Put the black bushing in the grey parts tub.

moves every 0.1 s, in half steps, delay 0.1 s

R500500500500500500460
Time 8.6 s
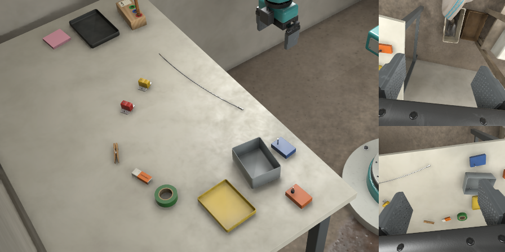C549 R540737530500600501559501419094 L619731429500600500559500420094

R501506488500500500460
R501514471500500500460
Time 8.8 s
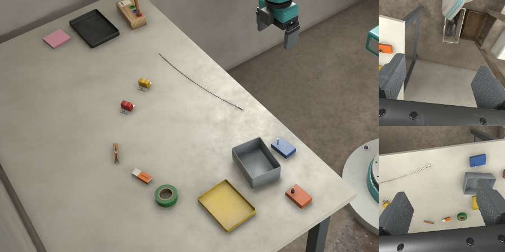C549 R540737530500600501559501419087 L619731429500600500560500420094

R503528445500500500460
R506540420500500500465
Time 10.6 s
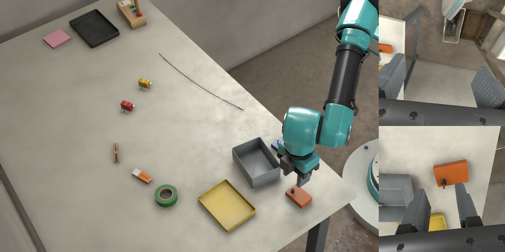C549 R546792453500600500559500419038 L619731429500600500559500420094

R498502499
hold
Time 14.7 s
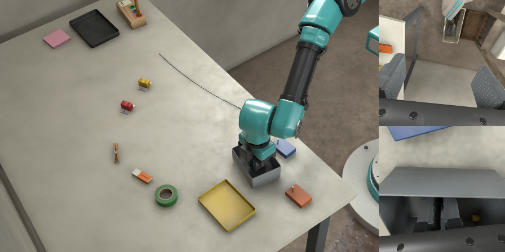C549 R523808478500600500559500419009 L619731429500600500559500420094

hold
hold
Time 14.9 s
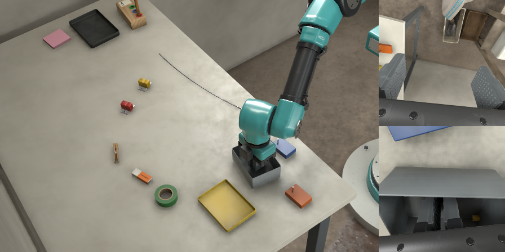C549 R523808478500600500559500419013 L619731429500600500559500420094

hold
R500496500
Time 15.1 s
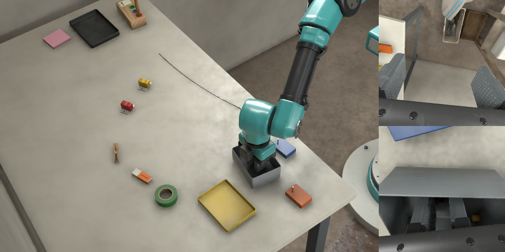C549 R523808478500600500559500419021 L619731429500600500559500420094

R500476500
R500450500
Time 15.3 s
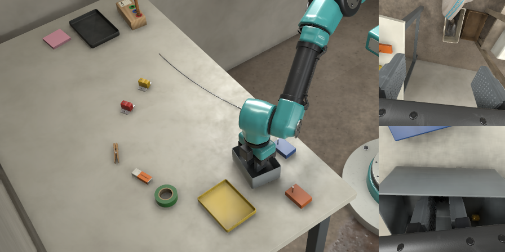C549 R523807478500600500559500419021 L619731429500600501559500420094

R500422500
R500402500500500500509
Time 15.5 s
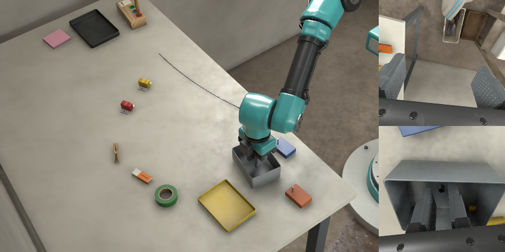C549 R523800478500600500559500419021 L619731429500600501559500420094

R508396506
R516400512501500498540
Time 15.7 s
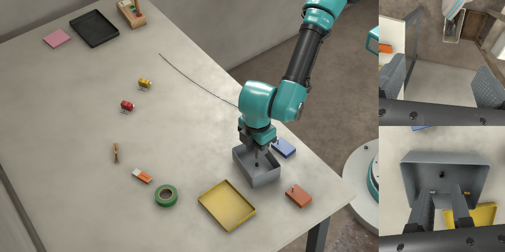C549 R523789478500600500559500419030 L619731429500600501559500420094

R526420519501500498540
R531442522
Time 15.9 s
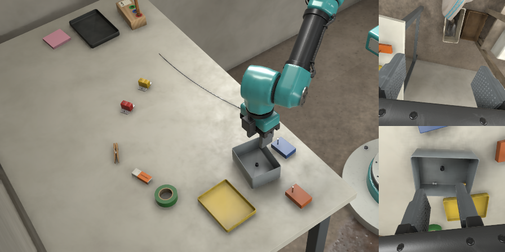C549 R525779480500600500559500419043 L619731429500600501559500420094

R521468515
R506490505500500500500
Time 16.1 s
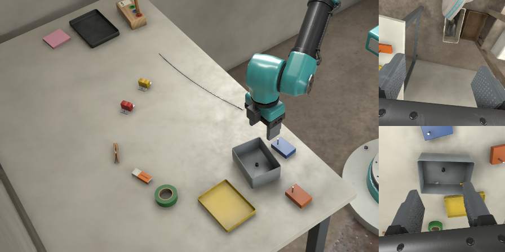C549 R528774482500600500559500419057 L619731429500600501559500420094

hold
R500500500
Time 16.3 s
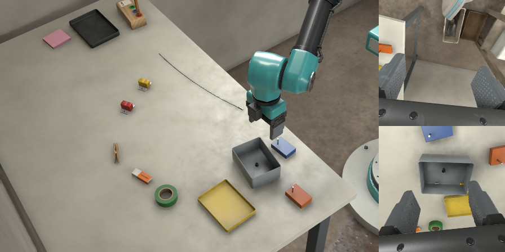C549 R529773482500600500559500419070 L619731429500600501559500420094

hold
hold
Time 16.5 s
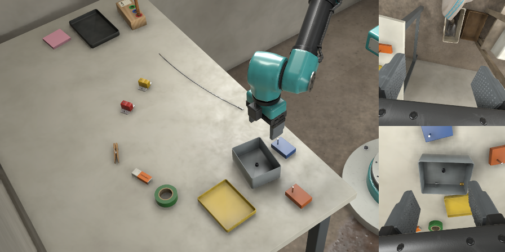C549 R529773482500600500559500419070 L619731429500600501559500420094

hold
hold
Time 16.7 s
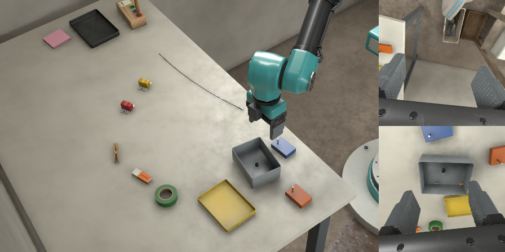C549 R529773482500600500559500419070 L619731429500600500559500420094

hold
hold
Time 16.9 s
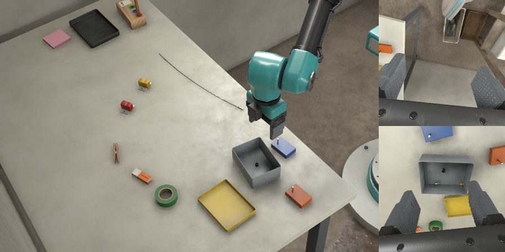C549 R529773482500600500559500419070 L619731429500600500559500420094

hold
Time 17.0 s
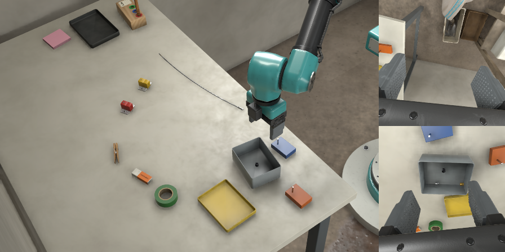C549 R529773482500600500559500419070 L619731429500600500559500420094

hold
hold
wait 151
done
